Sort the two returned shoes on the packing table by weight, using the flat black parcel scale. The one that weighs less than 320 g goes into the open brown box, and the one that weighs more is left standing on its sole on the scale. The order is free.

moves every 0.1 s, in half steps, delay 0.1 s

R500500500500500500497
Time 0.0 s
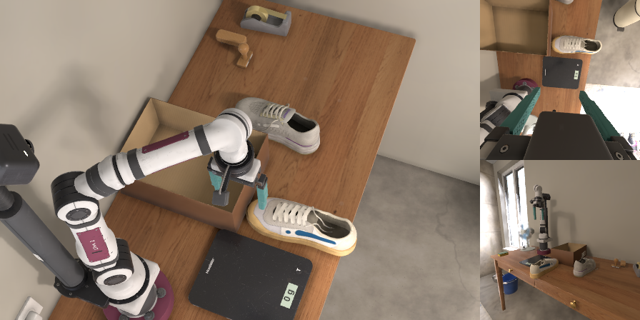C561 R486779382500600500592500462080

R508512504500502500500
R522530507500508500487
R536550513499520498500
R548562515499536496477
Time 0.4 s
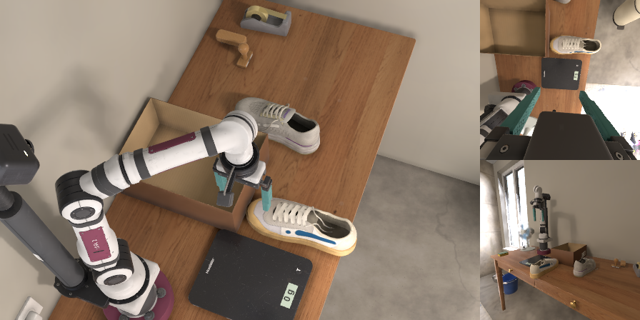C561 R489784383500600500591500458080

R550570516498546494500
R552570515496550495489
R552570515496552495500
R552570515498554494490
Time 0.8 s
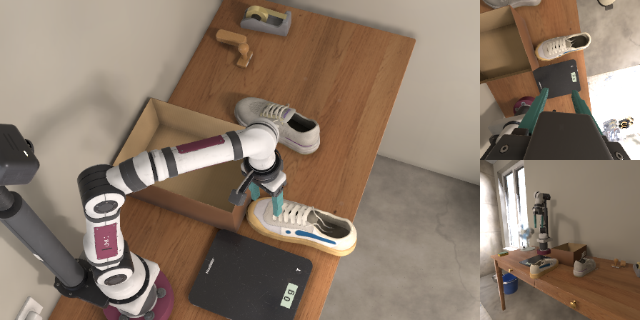C561 R501800387502600496568496427048

R550568516497552492500
R550568516495552493495
R552570515496554495500
R552570515497554497500
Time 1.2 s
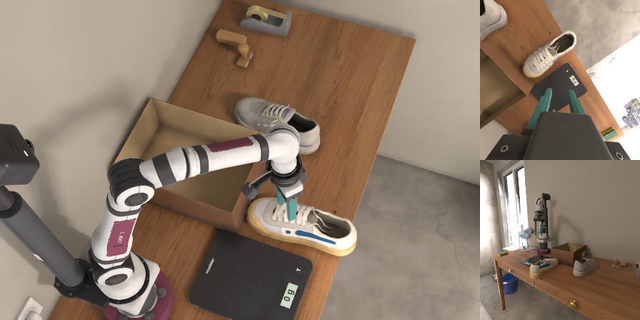C561 R510813390502600492541492409033

R550570516497552497500
R550570516494552496500
R550570516495552498500
R548572515495552498500
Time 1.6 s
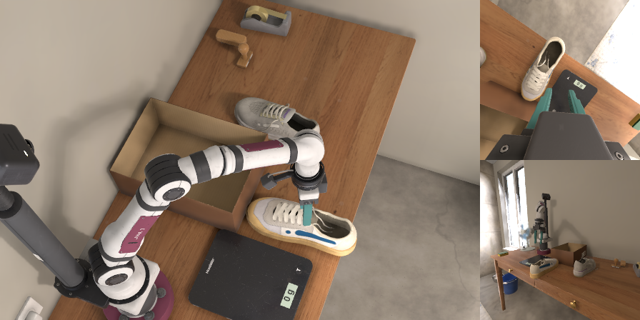C561 R522830394499599487499487401033

R544576512495550498500
R539576509497546497500
R527570505499536498500
R515556501499520498500
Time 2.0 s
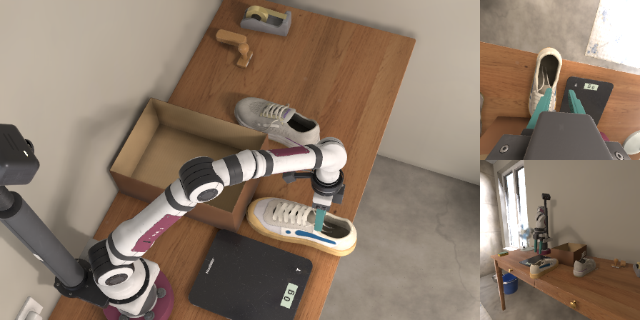C561 R529845396494599485467484407033

R508536499499508498500
hold
hold
R502502499
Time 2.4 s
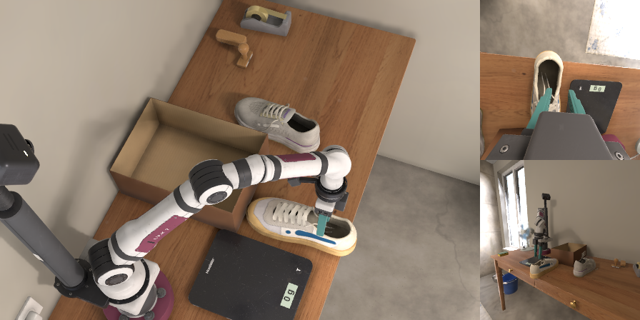C561 R530850396494599485464484408033

R504520499
R505542496
R502556493
R499558492
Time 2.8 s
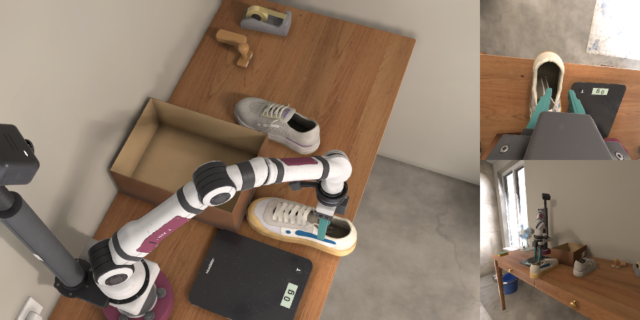C561 R531857395494599485464484408033

R497552492
R497544492
R498536494
R499530496
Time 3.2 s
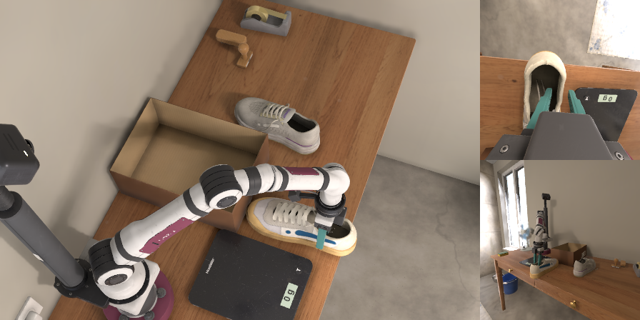C561 R531866394494599485464484408033

R499518498
hold
hold
R500500500500500500467
hold
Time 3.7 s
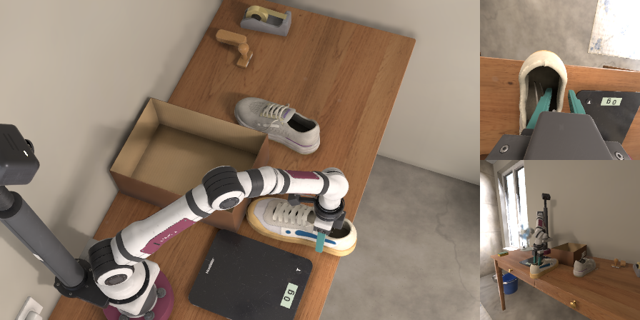C561 R530870393494599485464484408033

hold
hold
hold
hold
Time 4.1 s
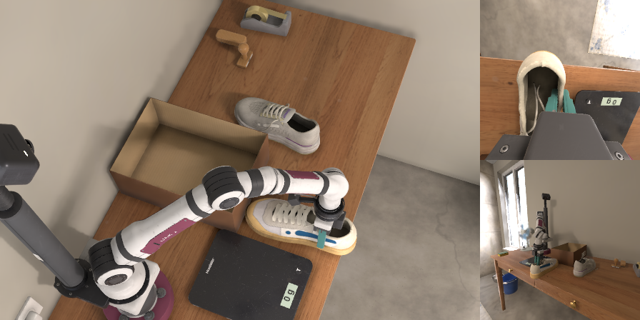C561 R530870393494599486464484408009

hold
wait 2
R508474497
R515446495500498500500
R521418493500492500500
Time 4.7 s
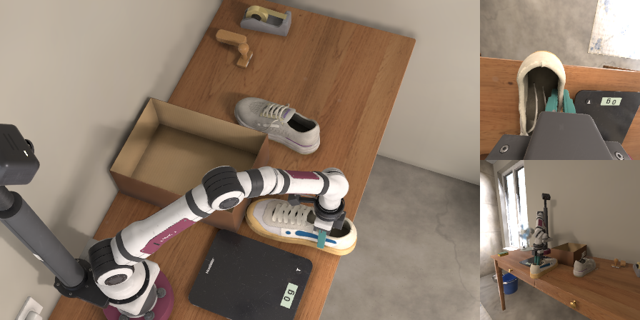C561 R531868393494599485464484408009

R525402491500482500500
R525394493500466500500
R521392495500454500500
R509400497500450500500
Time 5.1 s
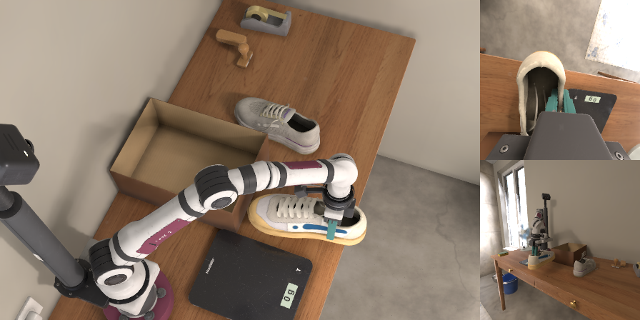C561 R536849391497599485477484404009

R496412499500454500500
R478442504501462502500
R461470510501468502500
R439502513501464502500
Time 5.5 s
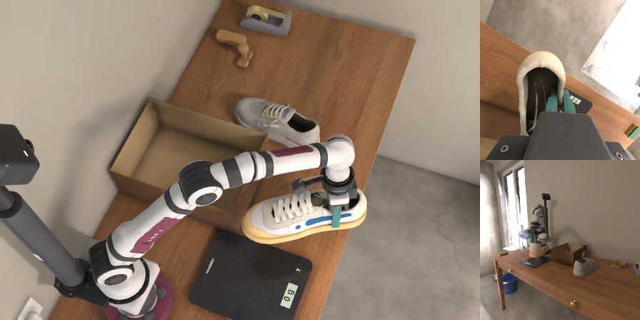C561 R534831391503599485513484402009

R422526513499456503500
R410538502499448504500
R407542490500446506500
R410546474500446506500
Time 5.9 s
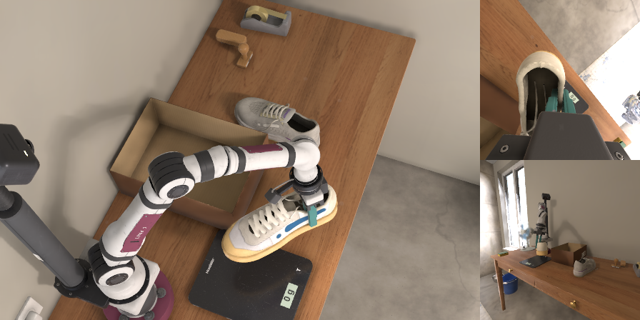C561 R520836393509599485540483410009

R416548460499446504500
R425552455499450504500
R437558459498456505500
R458556470498470505500
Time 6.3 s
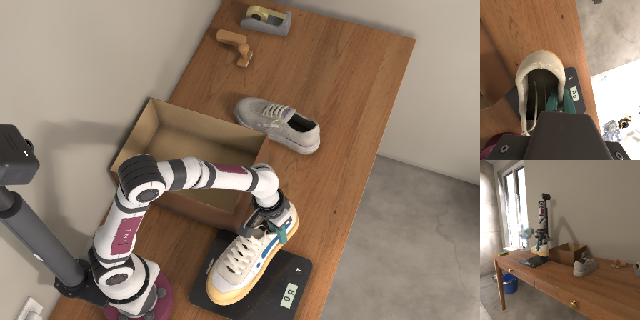C561 R503846386514599491572484433009

R478544485499486504500
R489524493499496503500
hold
hold
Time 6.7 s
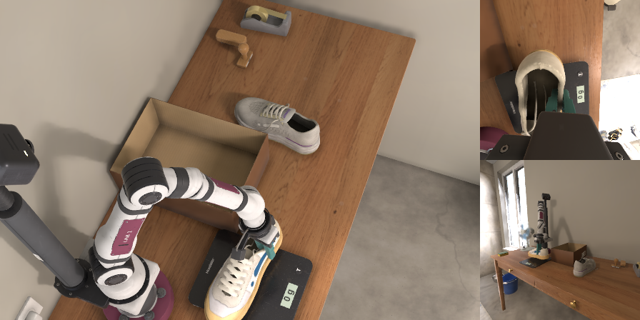C561 R497856382514599492581484444009

R500498500499500503500
R500498500
hold
R500500500
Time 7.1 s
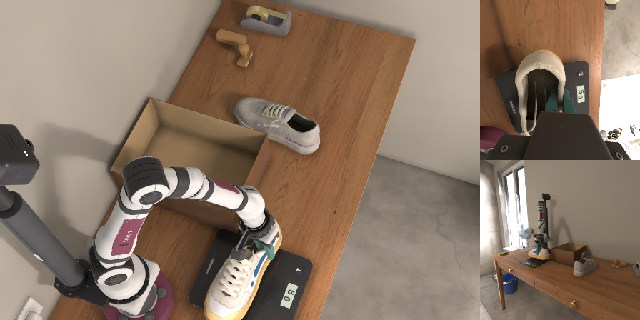C561 R497856381513599492581484444009

R500512500499500503500
R500524500
R500528500
R498524501
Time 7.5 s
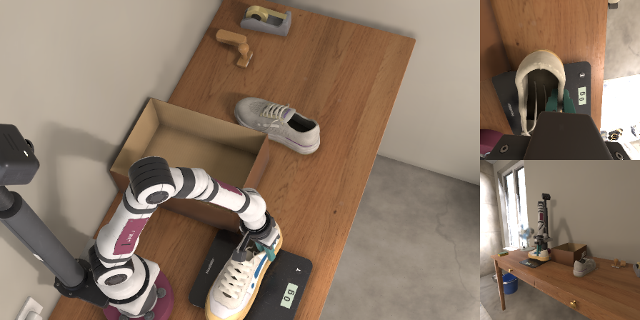C561 R498861382513599492581485444009

R497520499
R497520499498500501521
R501514502
hold
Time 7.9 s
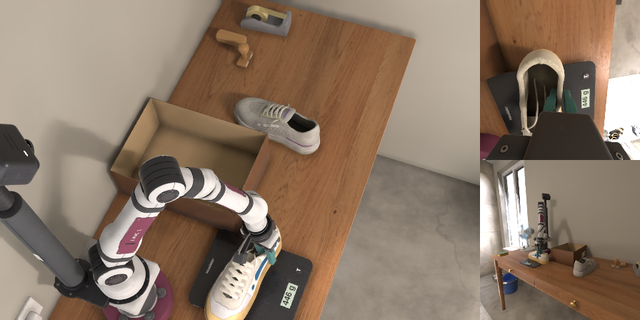C561 R497865382512599491581485444028

hold
hold
hold
R498476501
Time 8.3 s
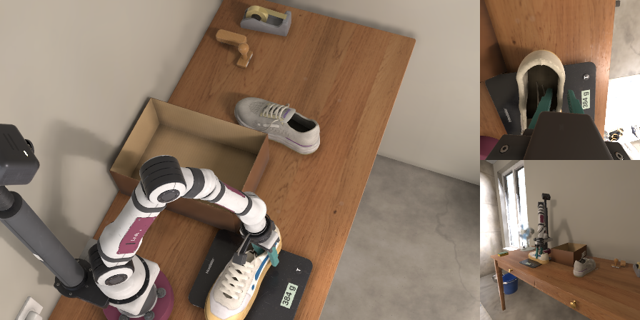C561 R497865382513599491581484444030

R495448504
R493424509500502500500
R493414515501506502500
R506420530504516505500
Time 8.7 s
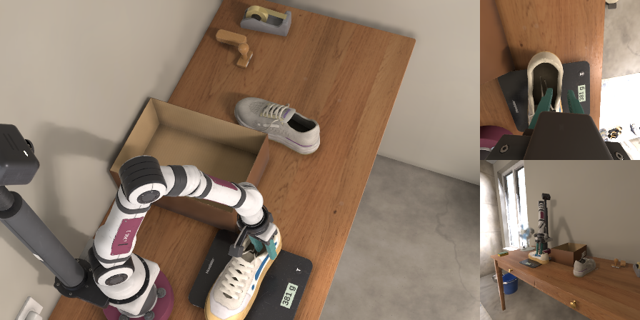C561 R496853383513599491581484443030

R523432547505528509500
R540452566508538510500
R553472579512546511503
R562488584514550510500
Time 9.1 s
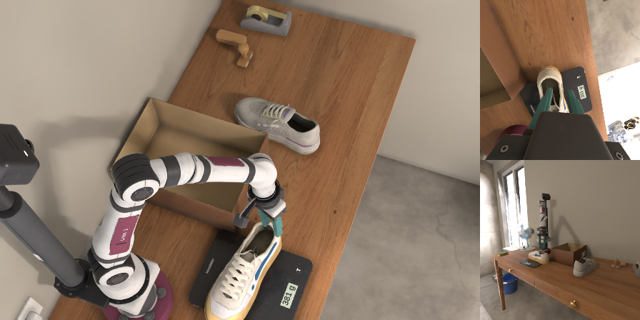C561 R502840394506600493567491426030

R563496588513552508500
R562500591515552505500
R557504594517552505500
R550504599518552502500
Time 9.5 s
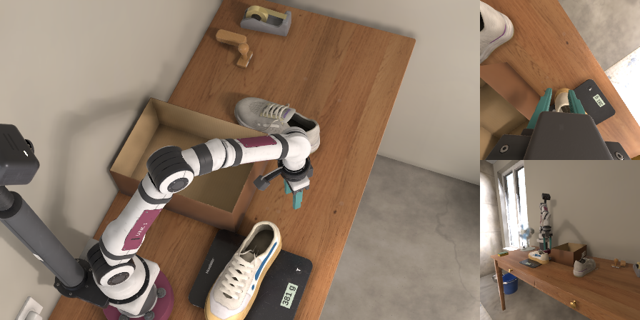C561 R514839412498600501535502406033

R540504602519552500500
R530504608519552500500
R522504609518552498500
R512502612518552496500
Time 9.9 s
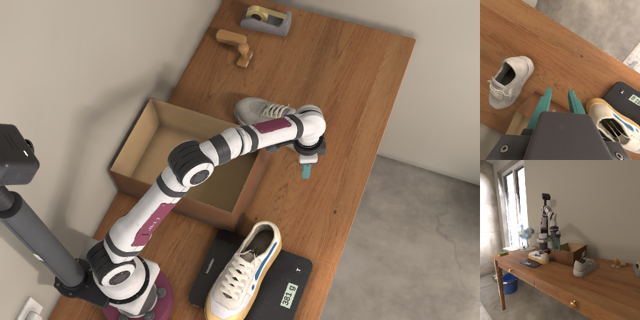C561 R522840434499599513498513401033

R505502611520552495500
R500504613519552493500
R499508611517548494500
R498516607513536495500
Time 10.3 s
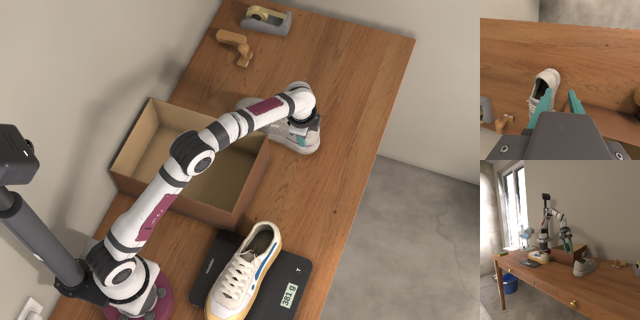C561 R522841456509597522463524410033

R498524596509522495500
R499530570505510496500
R501532544
R504522522504500499500
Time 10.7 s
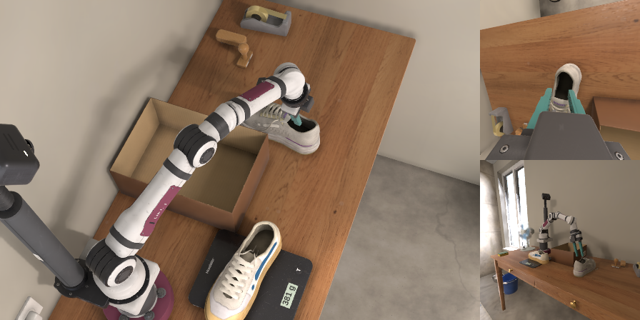C561 R522846473514596524451528417033

hold
hold
hold
R509520507502502499500
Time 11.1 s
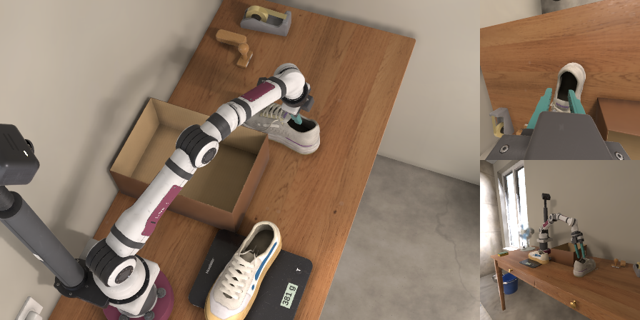C561 R522848475515596525451529418033

R517540513502506499500
R519552519
R517556519503504497500
R512554517
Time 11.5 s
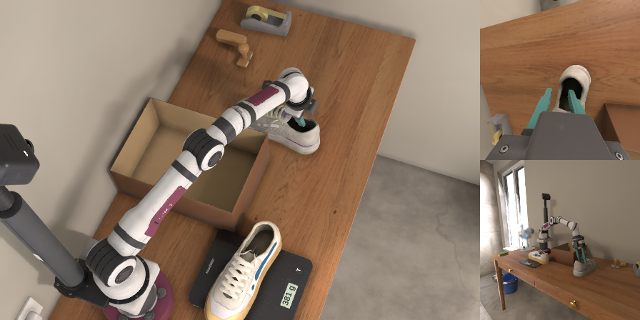C561 R526858478516595525449530419033

R509544514
R508536510
R507528508500500500467
R500512500498500501500
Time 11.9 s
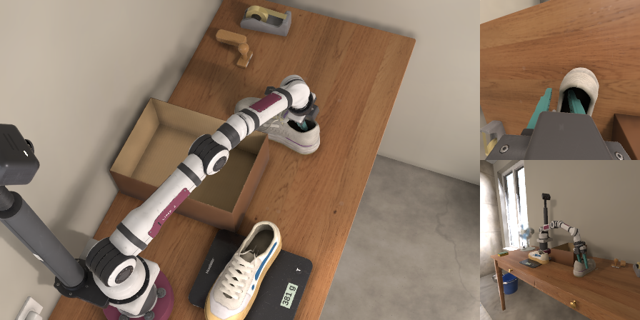C561 R527866480517595526449531420033

R495496491498500501500
R495492491
hold
hold
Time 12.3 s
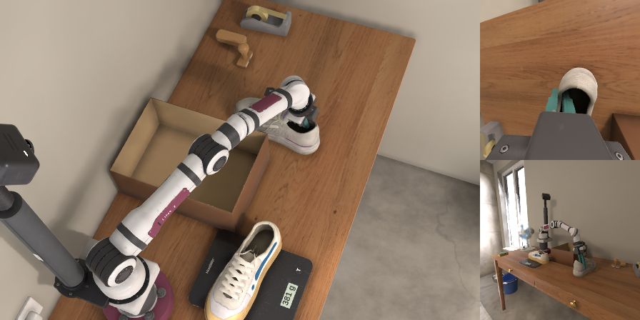C561 R526865479516596525448530420008

hold
hold
R495480504
R486454507500498500500
R474426511
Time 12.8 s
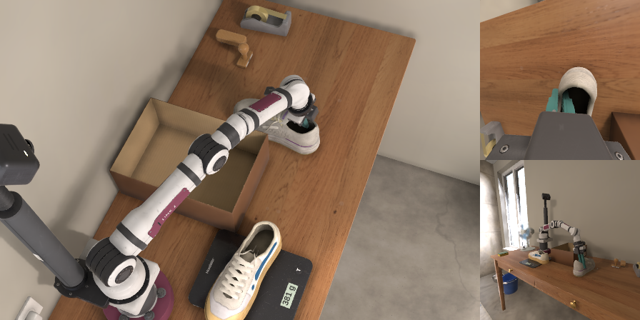C561 R526862480516595525449530420007

R467408509
R460400508499500503500
R455400503499498503500
R450404496497496503500
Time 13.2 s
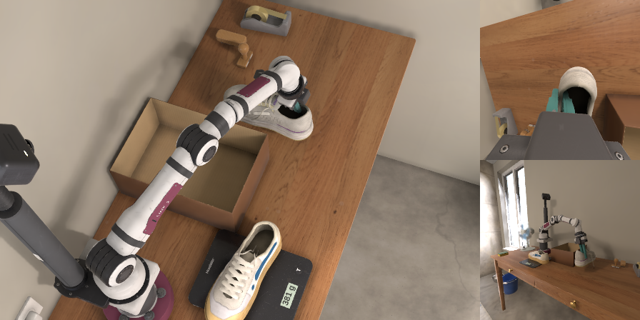C561 R518844481516596525449529419007

R445410490497494503500
R438424480496494506500
R433444466496494506500
R428466453495494504500
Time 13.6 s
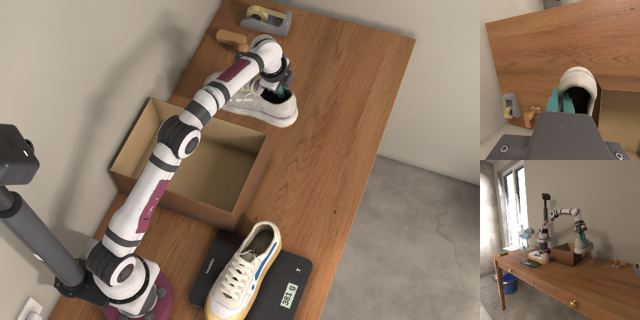C561 R508828479514596523452527416007

R424486440495494504500
R417494432496492506500
R416496430494492506500
R415498428492492507500
